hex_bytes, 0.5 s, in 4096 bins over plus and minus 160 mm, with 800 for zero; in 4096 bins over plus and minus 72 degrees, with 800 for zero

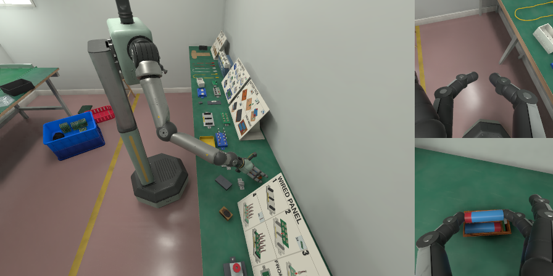R 310 837 605, 73 64 22, 36 -9 -93, 60, tips 0 -40 145, 23 78 145, 0 38 147, -23 78 145. L -389 694 1570, 18 70 69, 96 1 -27, 17, tips 0 18 145, 23 -103 129, 0 -17 147, -23 -103 129. Base. Camera 879, 2 70 72, 100 -3 0

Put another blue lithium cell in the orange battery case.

7BC7C5889800800800A4F8008008008008008008008008008008008008007FF802800800800DCC800800800800800800800800800800800800800800800
